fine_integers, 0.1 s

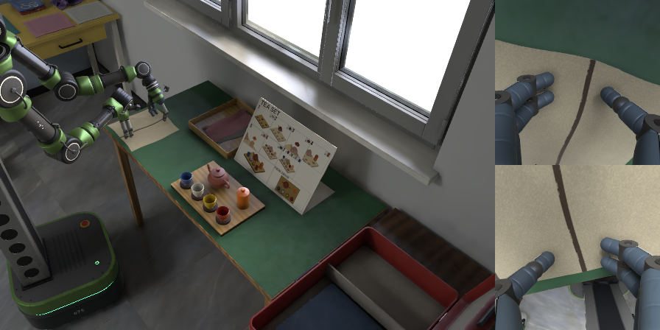R 464 134 23, 0 0 -100, 3 -100 0, 52, tips 0 -35 145, 12 34 146, -12 34 147. L 642 180 22, 0 0 -100, 38 -92 0, 52, tips 0 35 145, 12 -34 147, -12 -34 147. Base. Camera 234 -1558 1338, 33 65 -69, 89 -45 0
46375,13370,2280,-31399,-505,67,5167,0,-3494,14549,1152,3370,14636,-1151,3396,14661,64160,17969,2221,-30781,-6097,-42,5215,0,3506,14501,1151,-3419,14704,-1151,-3419,14706,0,0,0

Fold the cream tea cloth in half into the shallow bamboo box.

46341,13401,2061,-31394,-501,59,5216,0,-3519,14551,1152,3323,14635,-1151,3433,14666,64201,17930,1937,-30781,-6098,-63,5217,0,3532,14504,1152,-3409,14710,-1151,-3408,14713,-5,-5,1
